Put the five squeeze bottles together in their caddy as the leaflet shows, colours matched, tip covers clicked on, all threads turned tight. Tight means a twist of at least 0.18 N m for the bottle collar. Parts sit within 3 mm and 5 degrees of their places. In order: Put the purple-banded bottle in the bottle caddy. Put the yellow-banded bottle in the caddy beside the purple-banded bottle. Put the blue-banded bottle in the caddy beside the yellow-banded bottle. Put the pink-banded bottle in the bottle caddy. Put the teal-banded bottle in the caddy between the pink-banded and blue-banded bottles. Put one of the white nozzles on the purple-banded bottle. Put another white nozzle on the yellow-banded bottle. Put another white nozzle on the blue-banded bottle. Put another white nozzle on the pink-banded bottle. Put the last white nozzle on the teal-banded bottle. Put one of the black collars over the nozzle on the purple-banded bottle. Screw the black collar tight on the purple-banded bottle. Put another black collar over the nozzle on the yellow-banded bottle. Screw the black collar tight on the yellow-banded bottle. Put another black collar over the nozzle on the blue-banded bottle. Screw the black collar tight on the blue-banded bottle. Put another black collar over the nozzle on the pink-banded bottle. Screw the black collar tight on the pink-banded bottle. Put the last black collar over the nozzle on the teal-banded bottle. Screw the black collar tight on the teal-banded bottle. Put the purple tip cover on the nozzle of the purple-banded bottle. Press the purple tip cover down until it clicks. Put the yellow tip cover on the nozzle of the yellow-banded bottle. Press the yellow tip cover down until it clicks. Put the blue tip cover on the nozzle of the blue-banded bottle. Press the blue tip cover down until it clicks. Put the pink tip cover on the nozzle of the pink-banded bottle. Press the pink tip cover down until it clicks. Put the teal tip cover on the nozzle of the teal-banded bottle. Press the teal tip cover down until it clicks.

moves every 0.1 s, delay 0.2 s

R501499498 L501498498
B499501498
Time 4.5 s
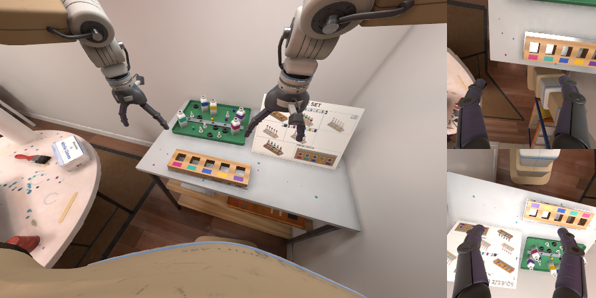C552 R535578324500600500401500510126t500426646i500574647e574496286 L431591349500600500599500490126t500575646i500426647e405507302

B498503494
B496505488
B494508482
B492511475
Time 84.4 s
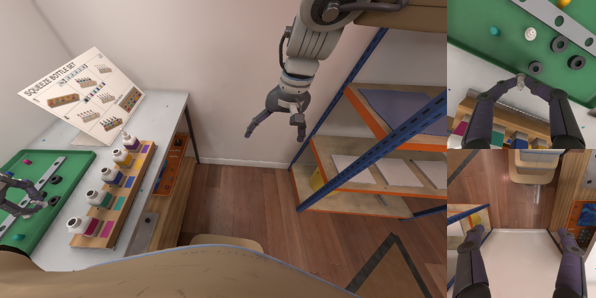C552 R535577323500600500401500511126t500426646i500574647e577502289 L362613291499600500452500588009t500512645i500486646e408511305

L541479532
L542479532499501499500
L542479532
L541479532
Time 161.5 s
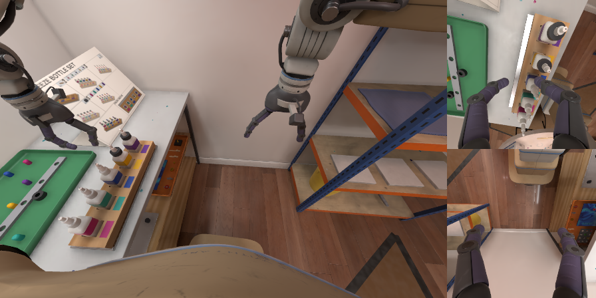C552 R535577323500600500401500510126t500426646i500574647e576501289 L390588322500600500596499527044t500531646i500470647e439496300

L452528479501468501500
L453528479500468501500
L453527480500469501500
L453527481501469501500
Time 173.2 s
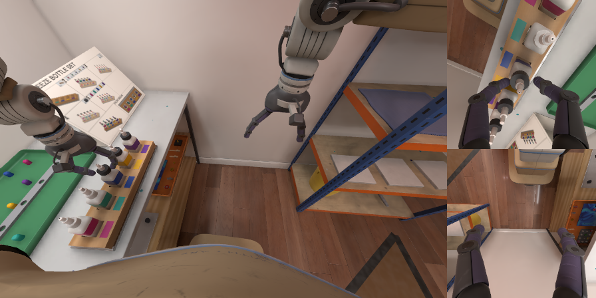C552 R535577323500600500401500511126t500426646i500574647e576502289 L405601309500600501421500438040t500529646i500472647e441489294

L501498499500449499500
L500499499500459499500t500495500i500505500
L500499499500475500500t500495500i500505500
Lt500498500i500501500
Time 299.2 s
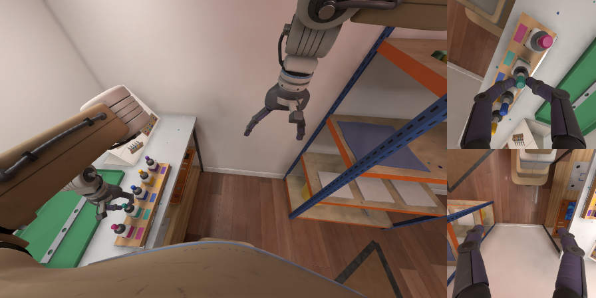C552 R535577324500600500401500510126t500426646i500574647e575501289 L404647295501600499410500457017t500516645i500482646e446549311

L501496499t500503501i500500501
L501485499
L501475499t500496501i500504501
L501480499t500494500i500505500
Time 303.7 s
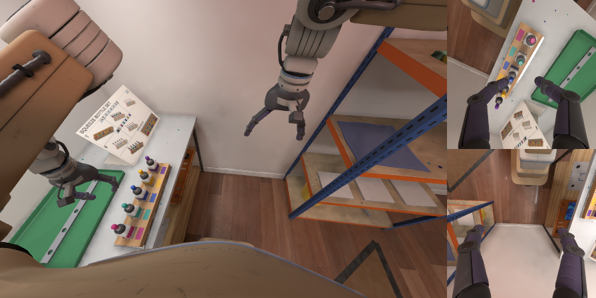C552 R535577324500600500401500510126t500426646i500574647e575502289 L403615296499600500410499457045t500531646i500470647e448518309

hold
hold
hold
hold
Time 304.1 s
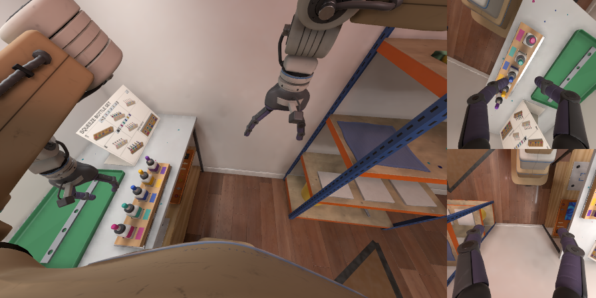C552 R535577324500600500401500511126t500426646i500574647e575502290 L403615296499600500410499457045t500531646i500470647e448518309

done
